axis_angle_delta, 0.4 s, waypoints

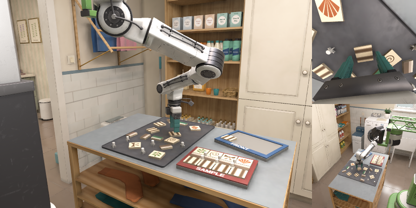R 751 12 46, 0 0 -100, -71 -70 0, 67. Base. Camera -278 -566 472, 80 54 -24, 56 -83 -2

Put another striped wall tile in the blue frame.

position: 0.0 -0.1 -2.2; rotation: -0.04 0.12 -0.99 0.4
base: 0.0 0.0 0.0
